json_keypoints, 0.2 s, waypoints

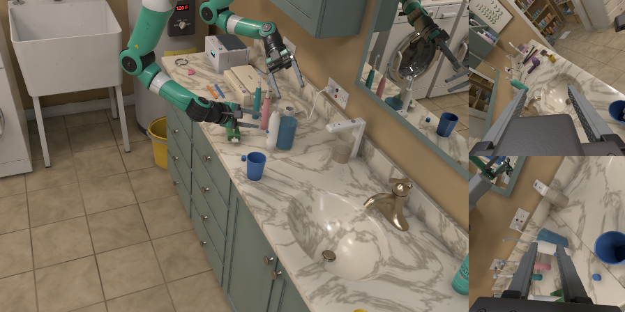R 160 17 206, 37 83 -42, 20 -51 -83, 31. L 244 60 340, 73 -58 -36, -67 -48 -57, 71. Base. Camera 795 -1104 1070, -42 66 -62, 81 58 7
{"right": {"points": [115.7, -82.3, 256.7, 154.7, 30.3, 227.7, 165.0, 4.2, 185.1]}, "left": {"points": [156.6, 129.6, 383.7, 214.1, 38.4, 314.2, 274.4, 82.0, 365.9]}, "base": [0.0, 0.0, 0.000]}

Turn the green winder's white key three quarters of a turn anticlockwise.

{"right": {"points": [115.2, -83.0, 256.8, 154.2, 29.6, 227.7, 164.5, 3.4, 185.1]}, "left": {"points": [156.2, 129.0, 383.5, 213.8, 37.8, 314.1, 274.1, 81.5, 365.8]}, "base": [-56.8, 10.8, 0.119]}
